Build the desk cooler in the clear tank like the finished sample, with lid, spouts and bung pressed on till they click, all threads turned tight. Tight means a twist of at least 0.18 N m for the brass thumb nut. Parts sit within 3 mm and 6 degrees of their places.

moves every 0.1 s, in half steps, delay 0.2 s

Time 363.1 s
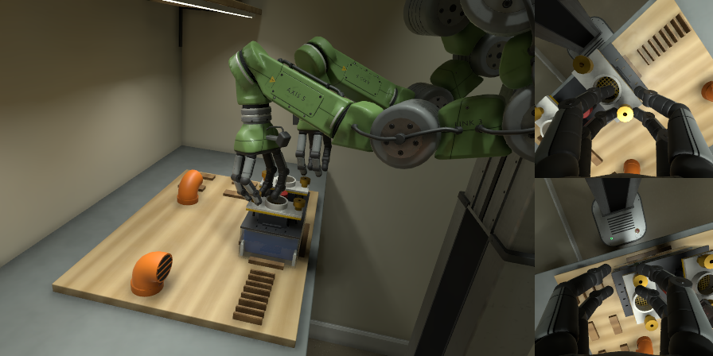C523 R540578452513598488456495410034t518475647i518525647m482525647r482476647e605536469 L508583417515598487420505440027t518521647i518479646m482485646r482520648e561535382

L495500497500542502500
hold
L500500498500504500500
hold
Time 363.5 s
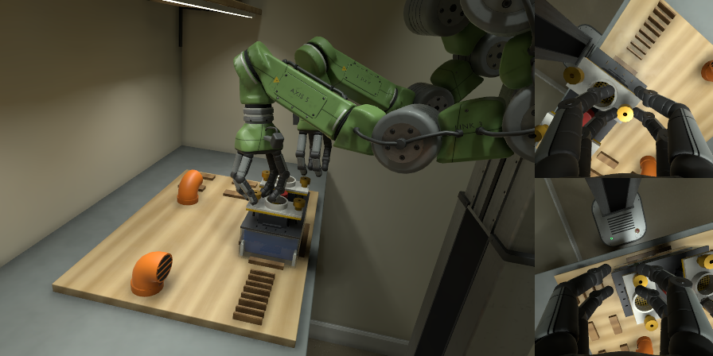C523 R540578451513598488456495410034t518475647i518525647m482525647r482476647e605536469 L507583417511598485408504461027t518521647i518479646m482486646r482520648e562536382

hold
Lm500519492r500485495
Lm500507498r500495499
Lm500499500r500501500
Lt500502500i500498500m500499500r500501500
Lt500503500i500497500m500499500r500501500
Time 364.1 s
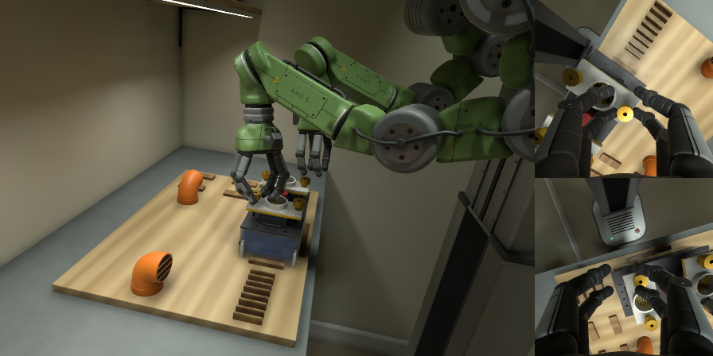C523 R540578451513598488456495410034t518475647i518525647m482525647r482476647e605536469 L507583417511598485407504463027t518521647i518479646m482485646r482520648e562536382

Lm500499500r500502500
Lt500501500i500499500
Li500501500
Lm500500499
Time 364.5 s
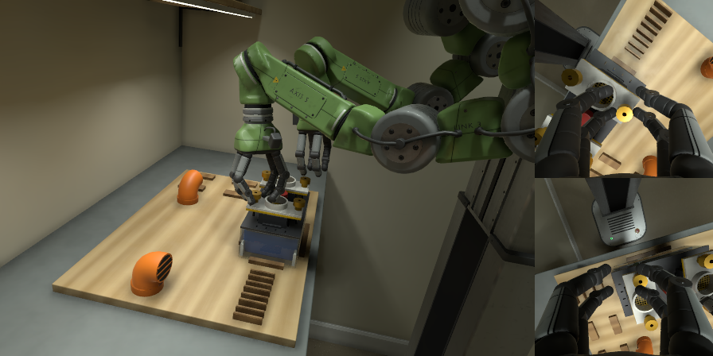C523 R540578451513598488456495410034t518475647i518525647m482525647r482476647e605536469 L507583416511598485407504463032t518524647i518477646m482482646r482522648e562536382

hold
L502498500500494500500
L504498501500464500500
L509498504500432498500
L511500506499416496500
L509498506499414494500e495484497
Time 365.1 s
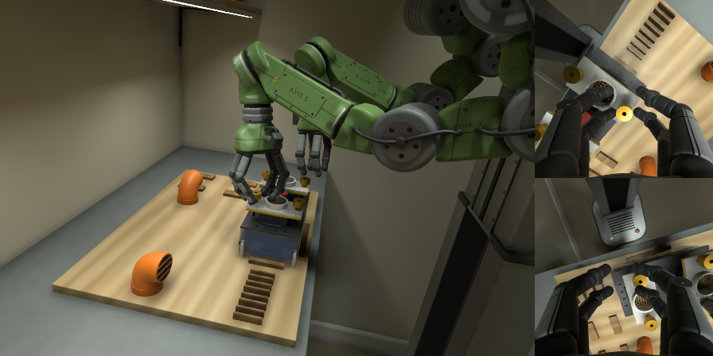C523 R540578451513598488456495410034t518475647i518525647m482525647r482476647e605536469 L507583417512598486412504453031t518524647i518478646m482482646r482523648e561535382

L507498507497412494500e495498497
L506498509497412496500e501504494
L504498509497412496500m500501501
L504498509499412496500
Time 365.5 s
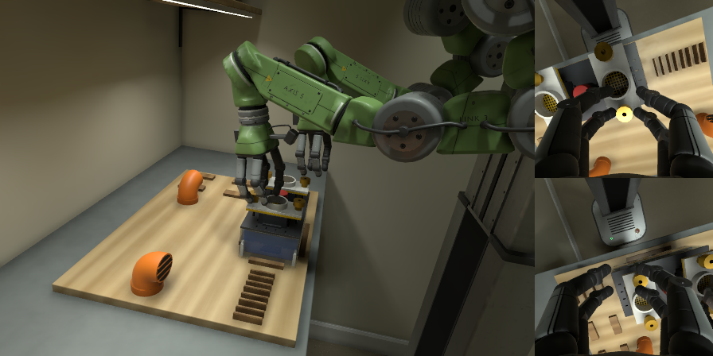C523 R540578451513598488456495410034t518475647i518525647m482525647r482476647e605537469 L509583419522598495456505411031t518524647i518478646m482482646r482523648e561532381

L502500510499414496500
L499500508499414496500
L497498509497412496500m500501499
L497498507497418496500
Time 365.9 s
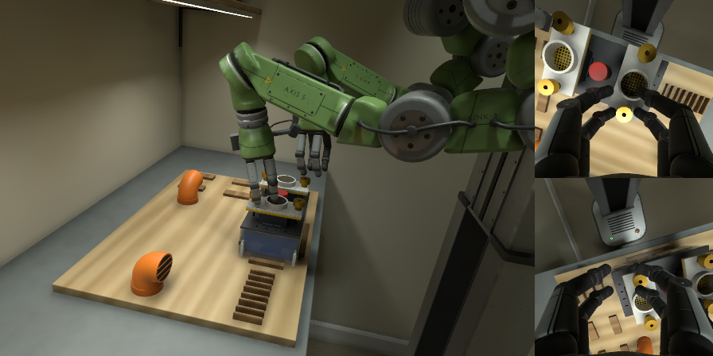C523 R540578451513598488456495410034t518475647i518525647m482525647r482476647e605536469 L510583421523597508518504402031t518524647i518478646m482481647r482523648e562531379

L499498504500448498500
Lm500502499e496544499
hold
Le491544506
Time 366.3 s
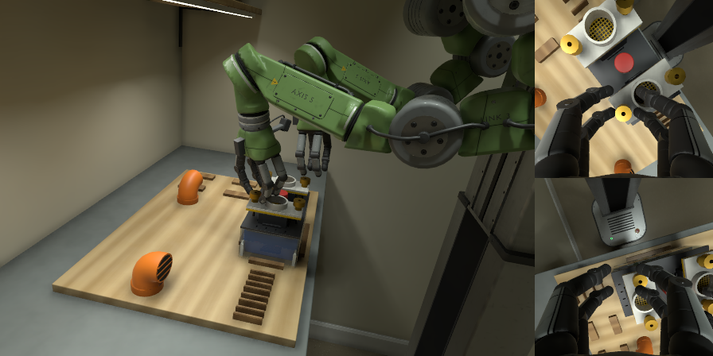C523 R540578451513598488456495410034t518475647i518525647m482525647r482476647e605536469 L508582423518597518566502425031t518524647i518478646m482481646r482523648e565532377

hold
Lm500503499r500501500
Lm500509501r500492499
Lm500522492r500480495
Lr500483496
Lr500484496
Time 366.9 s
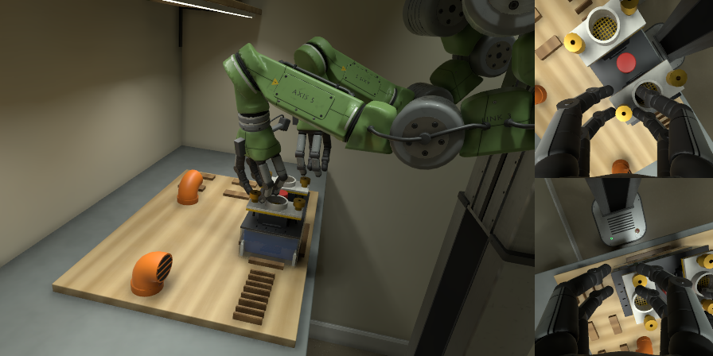C523 R540578451513598488456495410034t518475647i518525647m482525647r482476647e606536469 L508582423518597519567502426031t518524647i518478646m482482647r482520648e565532377

Lr500484495
hold
hold
hold
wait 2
